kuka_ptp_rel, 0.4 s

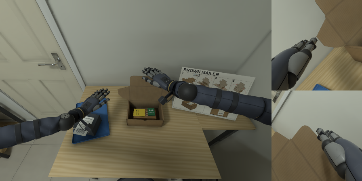R joints 67 52 -85 116 17 -36 63, 567 -90 260, 39 25 -89, 74 48 46, 30, tips 55 104 74, 27 143 97, 5 153 102, -18 145 97, -40 123 86. L joints 47 66 -87 114 -25 -25 95, 514 204 141, 42 -21 -88, -79 40 -47, 30, tips 56 -104 74, 27 -144 97, 4 -153 102, -17 -144 97, -40 -121 88. Torso joints 786. Base. Head 0 48. Camera 130 1 715, 67 0 -74, 0 -100 0

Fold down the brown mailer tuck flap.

R: PTP_REL {A1 -6.34, A2 1.11, A3 1.70, A4 3.46, A5 -6.95, A6 -1.66, A7 2.66}
R: GRIP(29.8)
R: SET_little({little_x 0.0, little_y 0.2, little_z -1.3})
L: PTP_REL {A1 0.02, A2 -0.07, A3 0.01, A4 -0.20, A5 0.04, A6 0.15, A7 0.03}
L: GRIP(29.6)
